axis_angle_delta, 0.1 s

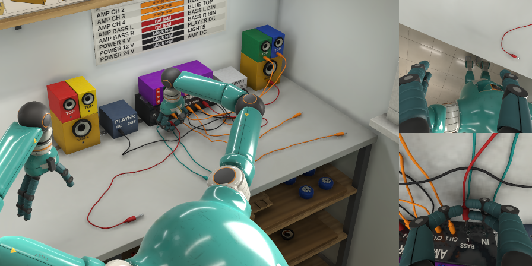R 550 -547 23, 13 -18 -97, 37 92 -12, 5, tips 0 -12 129, 12 8 131, -12 12 132. L 372 167 258, 0 0 -100, 0 -100 0, 126, tips 0 75 145, 12 -74 147, -12 -74 147. Base. Camera -604 873 1231, 49 -67 -56, -80 -60 2

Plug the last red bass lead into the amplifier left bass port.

right position: 0.5 -0.1 0.1; rotation: -0.41 0.91 0.08 0.5; gripper: 0.0; thumb: 0.0 1.0 -0.6; index: 0.0 -0.9 -0.5; middle: 0.0 -1.0 -0.5
left position: 0.0 0.0 0.0
base: 0.0 0.0 0.0
